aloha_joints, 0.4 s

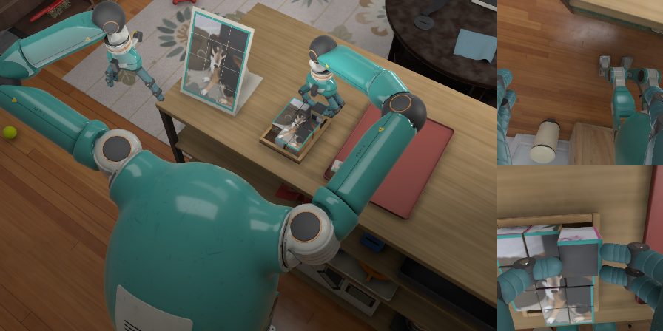R joints 126 48 -96 85 -74 79 -19, 557 -90 79, 0 -5 -100, -18 -98 5, 33, tips 0 -25 129, 12 25 131, -12 25 131. L joints 122 117 -63 131 -55 104 -42, 306 346 244, 0 0 -100, 0 -100 0, 126, tips 0 75 145, 12 -74 147, -12 -74 147. Torso joints 387. Base. Camera -295 -320 1191, 45 26 -85, 43 -90 -5
[2.135, 2.036, -1.106, 2.292, -0.967, 1.820, -0.728, 1.00, 0.000, 0.075, 0.145, 0.012, -0.074, 0.147, -0.012, -0.074, 0.147, 2.199, 0.842, -1.674, 1.486, -1.295, 1.386, -0.337, 0.26, 0.000, -0.025, 0.129, 0.012, 0.025, 0.131, -0.012, 0.025, 0.131, 0.387, 0.000, 0.000, 0.000]

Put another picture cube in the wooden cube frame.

[2.135, 2.036, -1.106, 2.292, -0.966, 1.820, -0.728, 1.00, 0.000, 0.075, 0.145, 0.012, -0.074, 0.147, -0.012, -0.074, 0.147, 2.185, 0.831, -1.678, 1.492, -1.308, 1.370, -0.323, 0.15, 0.000, -0.019, 0.126, 0.012, 0.021, 0.129, -0.012, 0.020, 0.129, 0.387, 0.000, 0.000, 0.000]
